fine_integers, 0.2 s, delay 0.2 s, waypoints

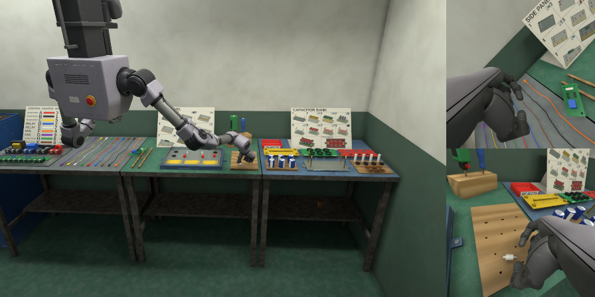R 497 -561 826, 15 37 -92, 87 -49 -6, 16, tips 16 25 108, 23 68 109, 5 43 74, -11 40 66, -27 38 59. L 461 309 1006, 0 1 -100, -100 0 0, 9, tips 15 -29 108, 22 -63 110, 5 -44 74, -11 -40 66, -27 -38 60. Base. Camera -1017 -949 1599, 87 29 -40, 32 -95 -1
49657,-56083,82603,-24733,-14178,-4638,1599,1557,2472,10845,2281,6794,10945,500,4348,7408,-1132,4020,6600,-2709,3784,5929,46060,30928,100634,-22179,22217,119,895,1517,-2948,10787,2236,-6323,10960,500,-4362,7389,-1130,-4000,6603,-2706,-3770,5951,0,0,0

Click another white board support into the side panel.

49611,-56131,82639,-23950,-15283,-4314,1636,1551,2492,10844,2289,6781,10925,500,4339,7327,-1154,4034,6518,-2715,3795,5969,46110,30992,100606,-22180,22219,119,788,1494,-3000,10768,2209,-6310,10864,500,-4350,7320,-1139,-3997,6549,-2718,-3805,5918,-25,-3,2
